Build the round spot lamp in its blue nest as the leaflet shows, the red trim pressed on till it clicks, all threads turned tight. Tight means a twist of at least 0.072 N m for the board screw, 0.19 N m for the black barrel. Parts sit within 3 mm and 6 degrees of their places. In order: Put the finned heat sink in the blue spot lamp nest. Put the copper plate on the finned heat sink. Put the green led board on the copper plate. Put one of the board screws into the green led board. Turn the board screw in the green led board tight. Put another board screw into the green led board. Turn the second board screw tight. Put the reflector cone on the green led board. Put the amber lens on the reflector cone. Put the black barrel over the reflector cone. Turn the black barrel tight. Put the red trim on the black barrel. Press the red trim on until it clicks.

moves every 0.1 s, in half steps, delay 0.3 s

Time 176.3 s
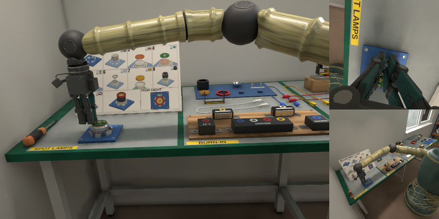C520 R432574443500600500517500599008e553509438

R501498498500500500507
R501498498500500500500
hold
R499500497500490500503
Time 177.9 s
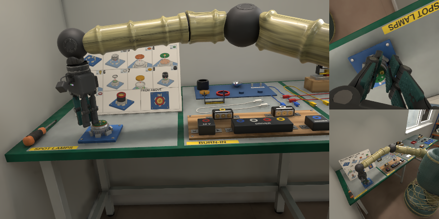C520 R434572438500600500428500569018e555511441

R498504499500508500494
R493502506500548500500
R491502513500588500497
R493504519501604498500e491486486
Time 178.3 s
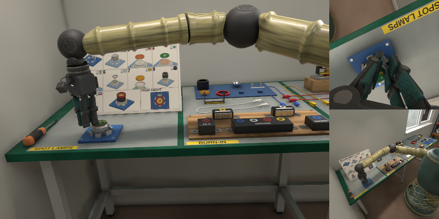C520 R434573438500600499428500570011e554512440

R496502522501608498508
R498502521500608500500e497480490
R503502520500606500500e503476493
R508502518502604501500
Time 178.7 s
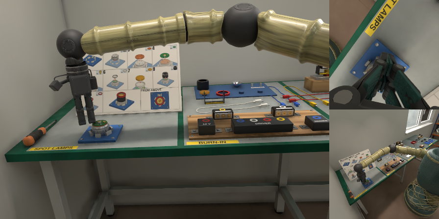C520 R432573441501600500485501599000e552509437

R513502516502604501500
R509502510500564500508
R499502497500480500500e500516506
R491504486500418500500
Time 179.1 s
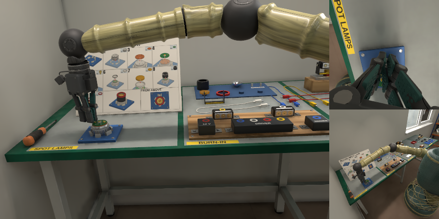C520 R434573446500600500569500573006e554504437

R489500483500398500500
R493498480500394500500
R497500480500394500500
R503500482499394502500
